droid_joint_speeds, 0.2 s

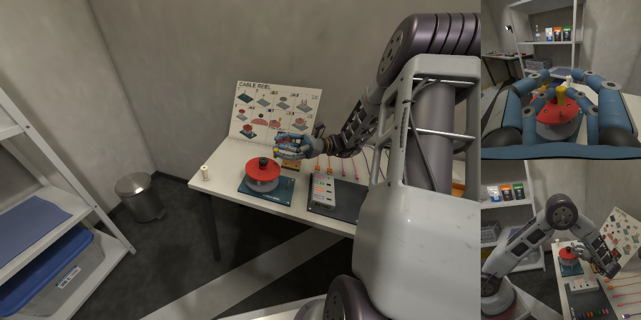R joints 32 47 104 66 105 -64, 794 -47 167, 8 100 3, 100 -8 0, 32, tips 18 -24 146, 18 24 147, -18 15 149, -18 -15 149. Torso joints 331. Base. Head -10 39. Camera 322 175 514, 77 -14 -63, -17 -98 0

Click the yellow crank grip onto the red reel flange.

[0.10, 0.08, 0.21, 0.23, -0.04, -0.24, 0.74, 0.000, 0.000, 0.000, 0.000, 0.000, 0.000, 0.000, 0.000, 0.000, 0.000, 0.000, 0.000, 0.000, 0.000, 0.000, 0.00, 0.00, 0.00]
